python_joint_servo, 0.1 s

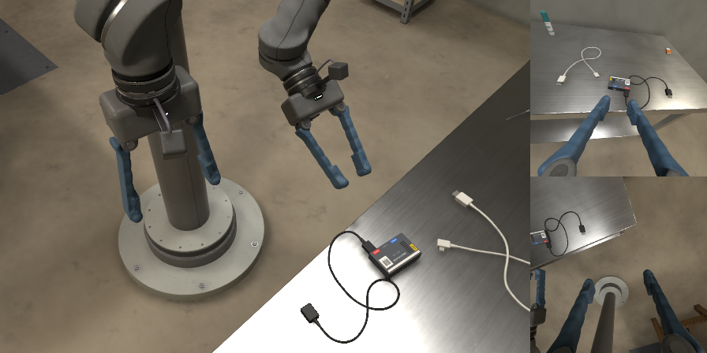R joints 129 -16 122 96 31 81 115, 512 -442 243, 5 -3 -100, -36 -93 1, 96. L joints 101 -5 -124 90 -163 64 -87, 637 -160 94, 78 -28 -57, -34 -94 -1, 34. Camera 851 -703 751, -38 52 -76, 81 59 0
right.servo_j([2.259, -0.288, 2.132, 1.675, 0.542, 1.418, 2.009])
right.gripper.move(0.096)
left.servo_j([1.761, -0.082, -2.167, 1.570, -2.847, 1.117, -1.522])
left.gripper.move(0.034)

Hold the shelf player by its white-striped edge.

right.servo_j([2.205, -0.346, 2.210, 1.597, 0.633, 1.353, 2.159])
left.servo_j([1.715, -0.230, -2.294, 1.313, -2.845, 0.965, -1.376])
